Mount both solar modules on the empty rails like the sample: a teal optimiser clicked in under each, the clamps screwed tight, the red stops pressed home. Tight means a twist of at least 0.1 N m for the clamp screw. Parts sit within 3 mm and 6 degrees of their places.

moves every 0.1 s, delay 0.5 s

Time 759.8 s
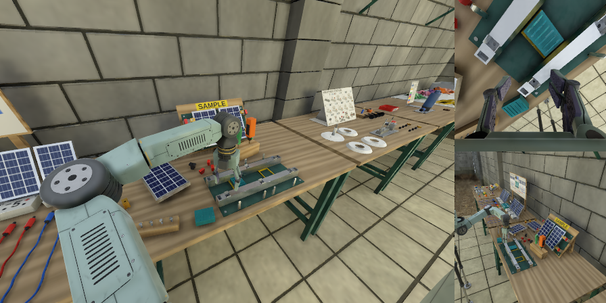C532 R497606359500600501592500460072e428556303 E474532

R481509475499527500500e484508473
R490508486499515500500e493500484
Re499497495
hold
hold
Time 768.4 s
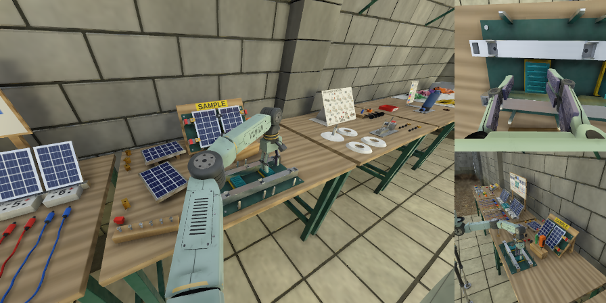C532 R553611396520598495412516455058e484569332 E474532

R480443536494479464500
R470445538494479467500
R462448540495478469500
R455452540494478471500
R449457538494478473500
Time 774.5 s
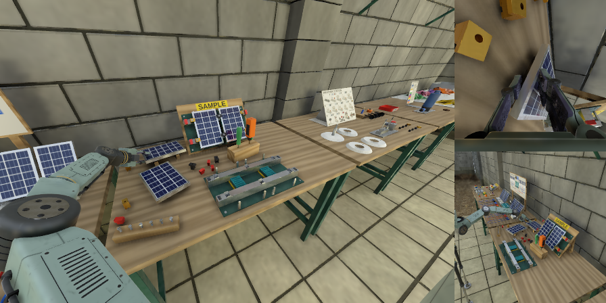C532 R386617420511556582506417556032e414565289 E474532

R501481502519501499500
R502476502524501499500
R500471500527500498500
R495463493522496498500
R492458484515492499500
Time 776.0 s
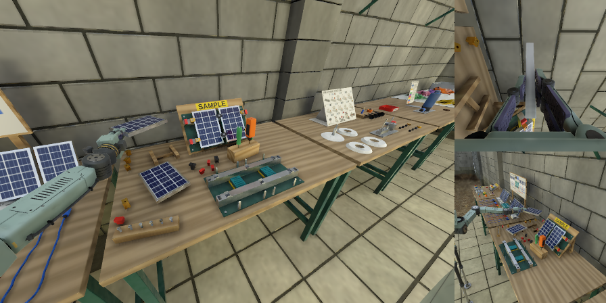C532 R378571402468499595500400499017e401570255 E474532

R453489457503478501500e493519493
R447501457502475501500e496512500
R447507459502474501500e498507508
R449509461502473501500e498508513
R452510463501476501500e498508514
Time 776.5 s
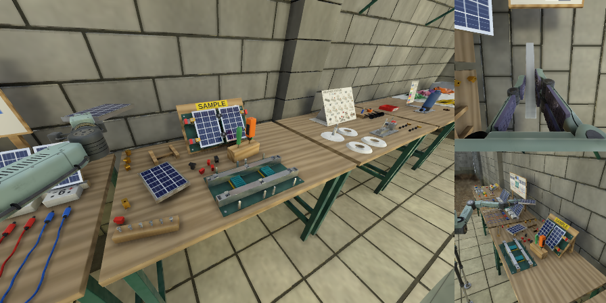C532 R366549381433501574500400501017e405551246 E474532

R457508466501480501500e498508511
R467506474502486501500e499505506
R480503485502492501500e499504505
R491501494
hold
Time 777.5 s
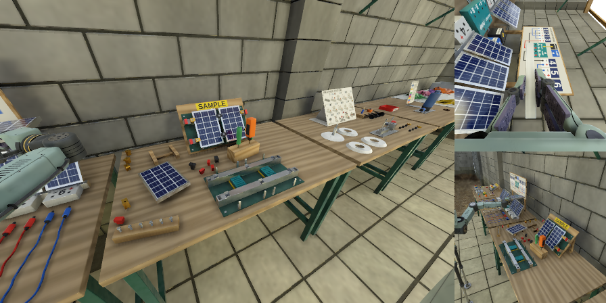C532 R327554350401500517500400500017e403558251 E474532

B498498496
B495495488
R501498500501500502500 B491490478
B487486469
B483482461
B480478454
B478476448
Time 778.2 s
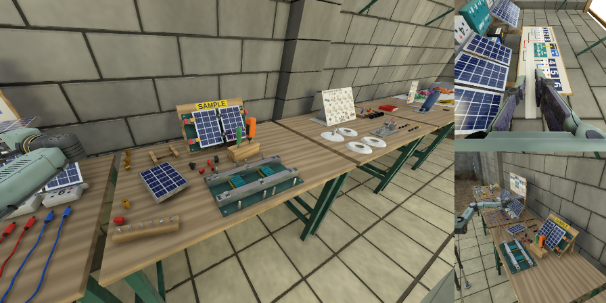C532 R327554350401499517500400500017e403558251 E474532

B475473440
B472471435
B469468429
B468467427
R500499499 B466465422
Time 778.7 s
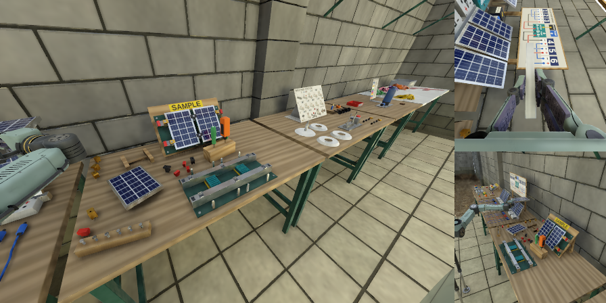C532 R326554350401499517501400500017e403558251 E474532

B465465420
B465464418
B465465420
B466465422
B466465422
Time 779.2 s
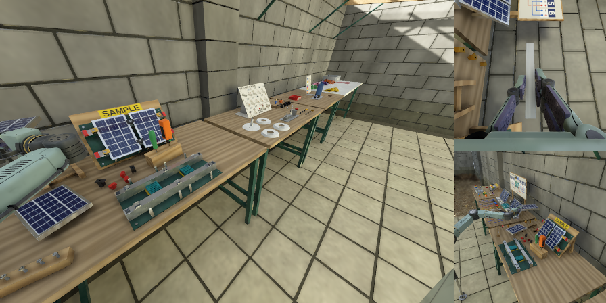C532 R327554350401499517501400500017e403558251 E474532

B467466424
B469468428
B472471435
B475474441
B477476446
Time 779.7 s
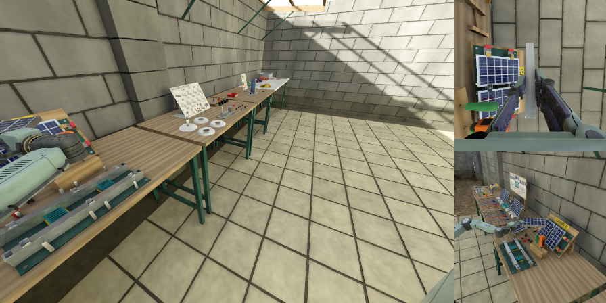C532 R327554350401499517501400500017e403558251 E474532

B480479453
B483481459
B487485468
B491489477
B494493486
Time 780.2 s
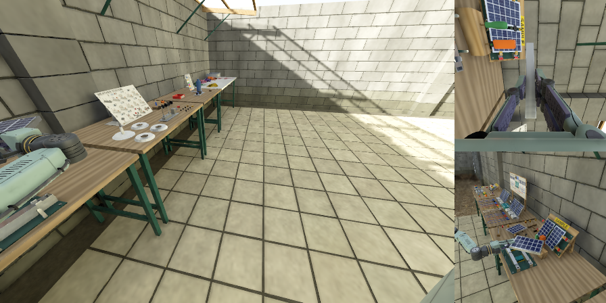C532 R327554350401499517501400500017e403558251 E474532

hold
hold
hold
hold
hold
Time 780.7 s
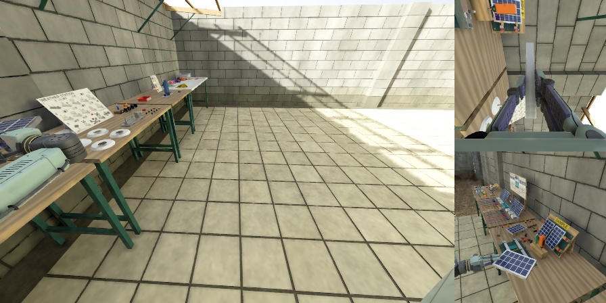C532 R327554350401499517501400500017e402558251 E474532

E502501
E517505
R500499499 E545513
E579523
E610533
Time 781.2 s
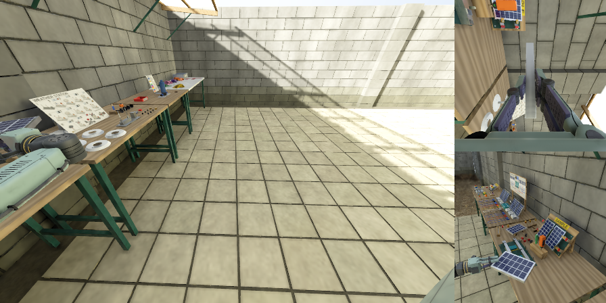C532 R327554350401499517501400500017e403558250 E474532

E630539
E636541
E627538
R500499500 E605532
E571521
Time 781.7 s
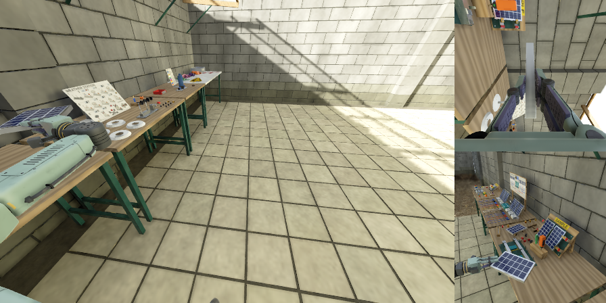C535 R347553374405499531501400500017e407557264 E483535

hold
hold
hold
hold
hold
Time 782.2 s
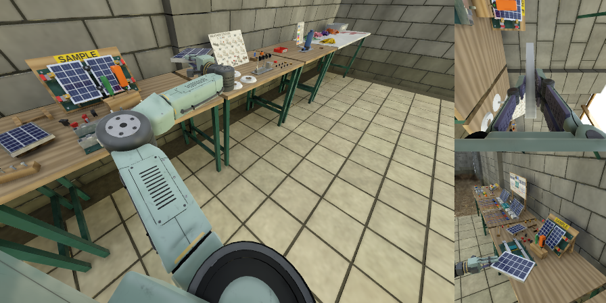C546 R471548437445499584501400499017e450553314 E521546

hold
R497498499
R484499496502498500500
R467499492502495500500
R450499488502492500500
R440498486501490500500e476498482
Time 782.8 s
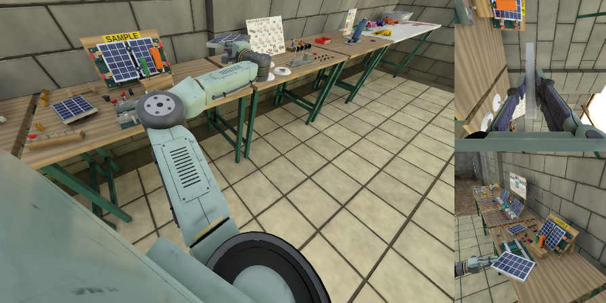C548 R499547439457499590501400499017e462552320 E529549

R433498484501488500500e477496481
R434498484502487500500e480497482
R434499484502486500500
R434499484502486500500
R434499484502486500500
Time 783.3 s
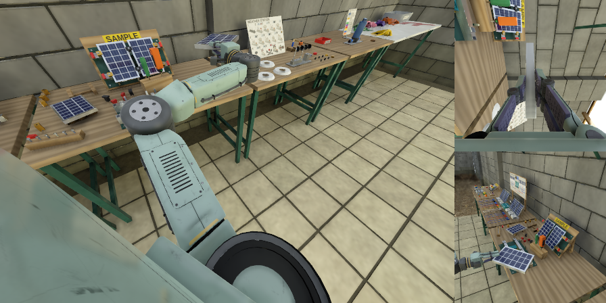C548 R483548436450499586501400499017e456553316 E529549

R434499483502486500500e488500488
R435499484502486500500
R437501484502486500500
R441516485501486500500
R449531487501486501500e497516503
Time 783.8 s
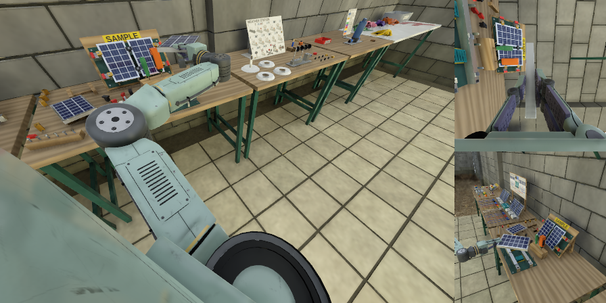C548 R447547428430499571501400499017e445552307 E529549

R461547490502486501500e501523508
R473557493501487501500
R483564495501488501500
R489564497501488501500
R493565497501489500500e519536522
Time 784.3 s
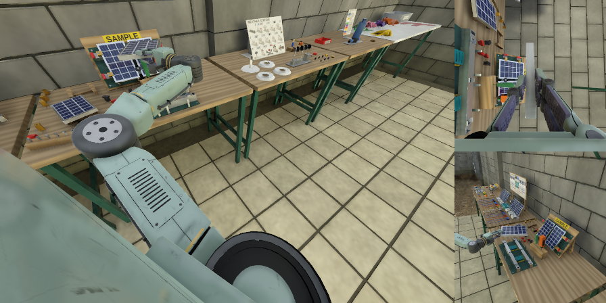C548 R414552420414499550500400499017e440555303 E529549

R496563498501490500500
R498551499501493501500
R500536500501495501500
R500520499
R500509499
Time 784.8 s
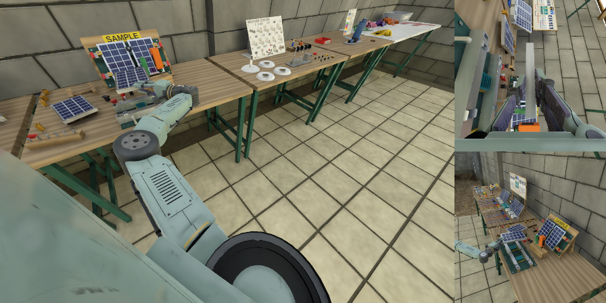C548 R401584417404498527501400498017e444571310 E529549

R500501500501500501500
R500499500
hold
R500499499500500502500
hold
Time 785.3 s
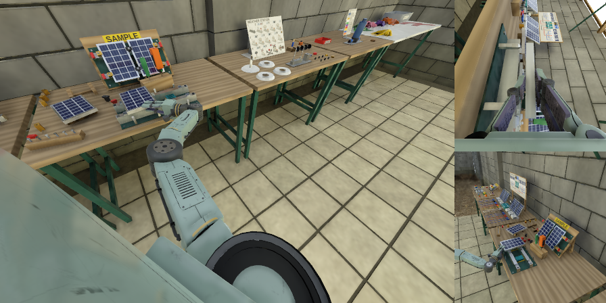C548 R400605416401498517501400498017e454586318 E529549

R500498500
hold
hold
hold
hold
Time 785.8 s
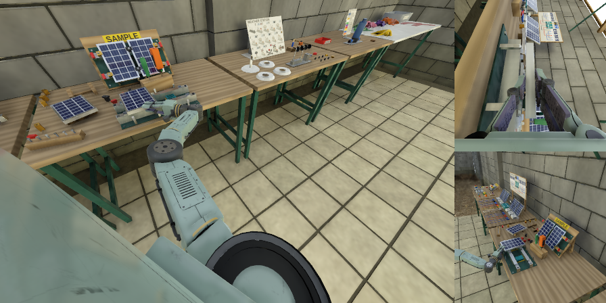C548 R400606416401498517502400499017e454586318 E529549

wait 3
R499499499502502502500
R499501498503505503500
R499502497
R500504499501501501500
R501505500
R501506500
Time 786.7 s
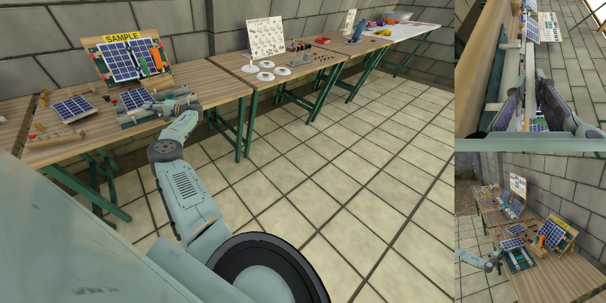C548 R400605416401498517502400499017e454586318 E529549

R500505500
R500505500
R500504500
hold
R500499499
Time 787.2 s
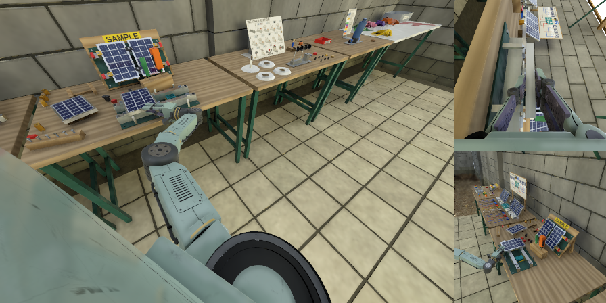C548 R400608416402497521503400498017e450587316 E529549

R500499499
hold
hold
R500500500
R500501500
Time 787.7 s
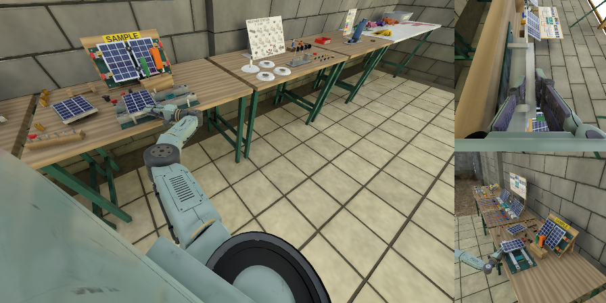C548 R400610416402497521503400498017e451589316 E529549

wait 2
R500501500499500500515
R500500500
R500500500500500500500
R500500500
hold
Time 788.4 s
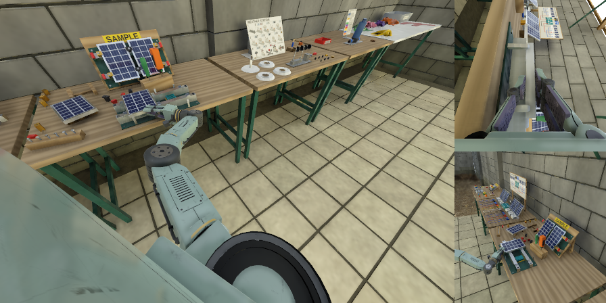C548 R400610416402496521503400497017e451589316 E529549

hold
hold
hold
hold
hold
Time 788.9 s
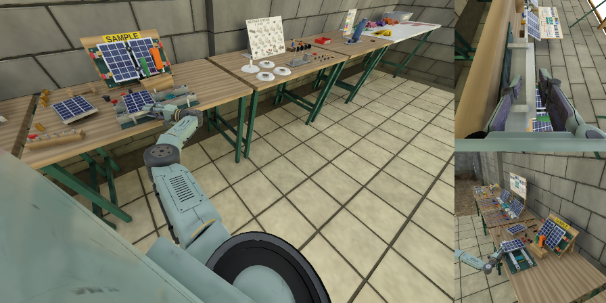C548 R400610416402496521503400498032e451589316 E529549

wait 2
R511500498
R523500495e498495499
R530499494
R530496494
R528488495500502498500
R524476496499505497505
R511461499497514493500
R499452504496524489500e457460458
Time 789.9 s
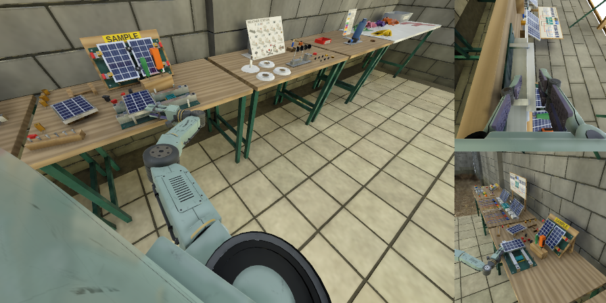C548 R405610415402496521503400498032e451588316 E529549

R486454508494528488500e456459448
R477467513493529488500
R466485520491530489500
R458496522490530489500
R464504517492524492500e489491478
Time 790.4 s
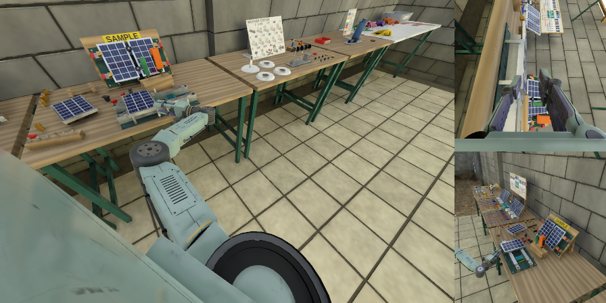C548 R417601413405502531498400500036e444581311 E529549

R473507513495518495500
R487506507498510498500
hold
hold
hold
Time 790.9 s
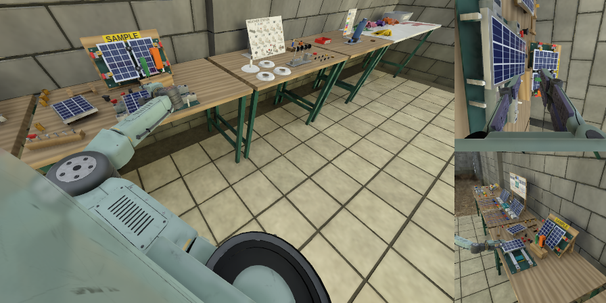C548 R404587421436528571481404521037e427567288 E529549

B500501501
B502503510
B506508525
B510514542
B513519555
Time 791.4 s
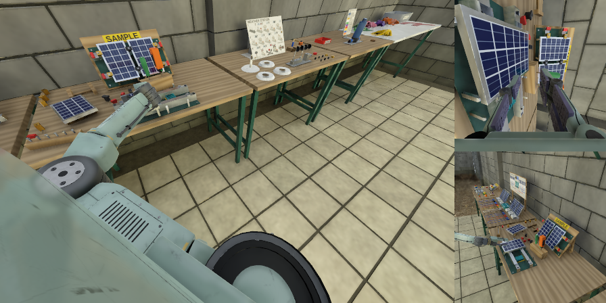C548 R397589424449534579481406528037e425566285 E529549

B514521563
B514520562
B513519557
B510515546
B507510531
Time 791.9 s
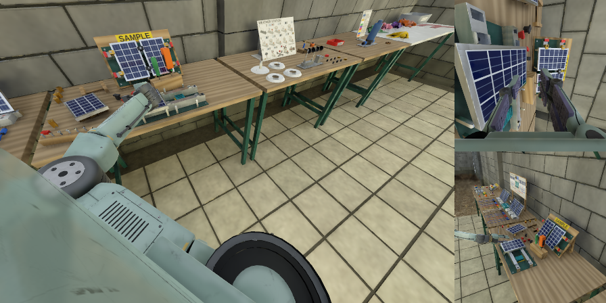C548 R397589424449534579481406528037e425566285 E529549

B503504513
hold
hold
hold
hold
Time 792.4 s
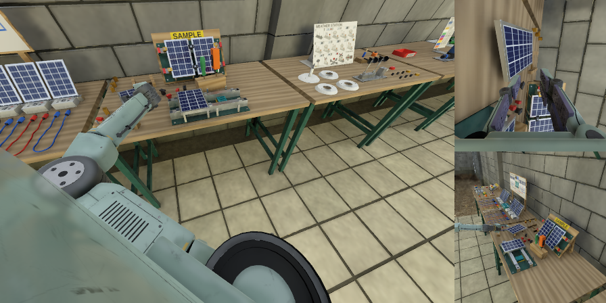C548 R397589424450534579481406528037e425566285 E529549

R501513500
R501526501
R501536501
R502538501
R502530501
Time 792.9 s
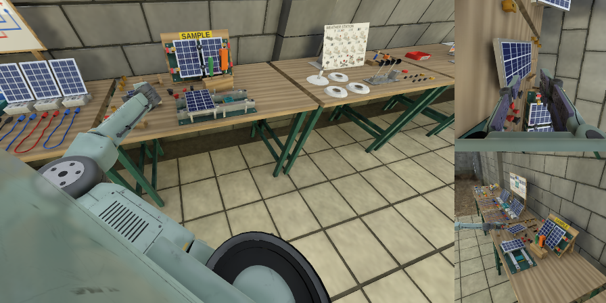C548 R397589424449534579481406528037e425566285 E529549

R501519501e500508502
R500508500e500500501
hold
R500500500
hold
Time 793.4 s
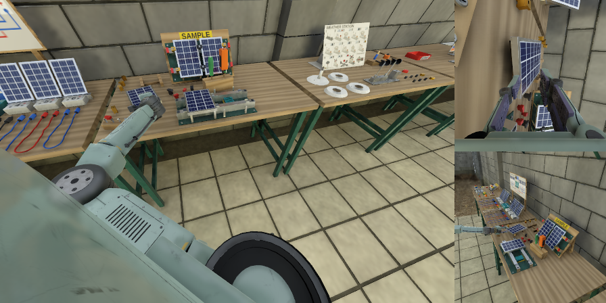C548 R397602424449534579481406528037e425575286 E529549

hold
hold
hold
R501500500
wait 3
R494503507499500500500
R488506514
